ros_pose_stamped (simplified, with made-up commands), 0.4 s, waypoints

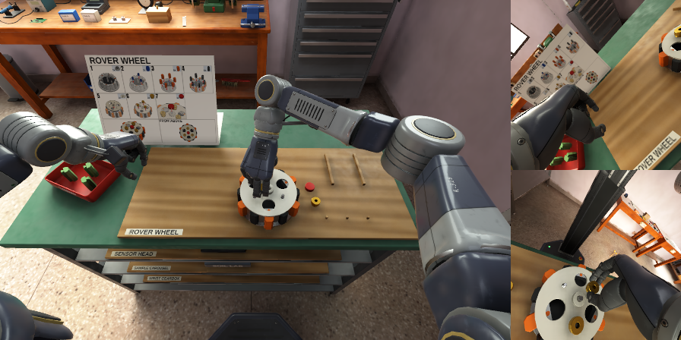R 453 -22 124, -1 0 -100, -96 29 1, 18, tips 15 30 124, 24 63 125, 6 64 125, -11 43 56, -22 42 51. L 475 297 173, 0 0 -100, -96 26 0, 17, tips 15 -25 124, 15 -69 126, 6 -43 74, -10 -40 66, -21 -39 59. Base. Head 0 52. Camera 110 2 637, 61 0 -79, 0 -100 0
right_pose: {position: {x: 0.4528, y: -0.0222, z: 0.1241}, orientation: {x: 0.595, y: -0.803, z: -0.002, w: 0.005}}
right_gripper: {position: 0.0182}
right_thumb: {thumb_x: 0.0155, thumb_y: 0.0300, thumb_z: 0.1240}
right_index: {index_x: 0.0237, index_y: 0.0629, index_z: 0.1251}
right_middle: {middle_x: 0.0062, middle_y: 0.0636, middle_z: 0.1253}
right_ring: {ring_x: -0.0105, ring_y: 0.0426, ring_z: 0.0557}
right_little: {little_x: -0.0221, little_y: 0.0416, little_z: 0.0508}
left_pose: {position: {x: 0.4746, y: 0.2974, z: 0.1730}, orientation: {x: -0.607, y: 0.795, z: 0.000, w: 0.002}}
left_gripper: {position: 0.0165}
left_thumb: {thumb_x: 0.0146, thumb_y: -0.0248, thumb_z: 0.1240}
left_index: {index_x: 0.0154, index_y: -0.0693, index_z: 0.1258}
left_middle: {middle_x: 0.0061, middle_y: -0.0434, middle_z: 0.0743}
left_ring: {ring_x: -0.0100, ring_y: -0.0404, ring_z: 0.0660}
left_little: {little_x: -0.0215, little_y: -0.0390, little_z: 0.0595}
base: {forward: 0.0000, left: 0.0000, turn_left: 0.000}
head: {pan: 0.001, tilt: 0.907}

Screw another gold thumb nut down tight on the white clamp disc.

right_pose: {position: {x: 0.4503, y: 0.0041, z: 0.1138}, orientation: {x: 0.673, y: -0.739, z: 0.002, w: 0.003}}
right_gripper: {position: 0.0034}
right_thumb: {thumb_x: 0.0165, thumb_y: 0.0466, thumb_z: 0.1188}
right_index: {index_x: 0.0224, index_y: 0.0554, index_z: 0.1228}
right_middle: {middle_x: 0.0059, middle_y: 0.0538, middle_z: 0.1214}
right_ring: {ring_x: -0.0108, ring_y: 0.0428, ring_z: 0.0553}
right_little: {little_x: -0.0214, little_y: 0.0407, little_z: 0.0517}
left_pose: {position: {x: 0.4742, y: 0.2972, z: 0.1733}, orientation: {x: -0.607, y: 0.795, z: 0.000, w: 0.002}}
left_gripper: {position: 0.0168}
left_thumb: {thumb_x: 0.0145, thumb_y: -0.0249, thumb_z: 0.1240}
left_index: {index_x: 0.0153, index_y: -0.0690, index_z: 0.1257}
left_middle: {middle_x: 0.0060, middle_y: -0.0435, middle_z: 0.0746}
left_ring: {ring_x: -0.0101, ring_y: -0.0405, ring_z: 0.0660}
left_little: {little_x: -0.0213, little_y: -0.0391, little_z: 0.0600}
head: {pan: 0.003, tilt: 0.907}
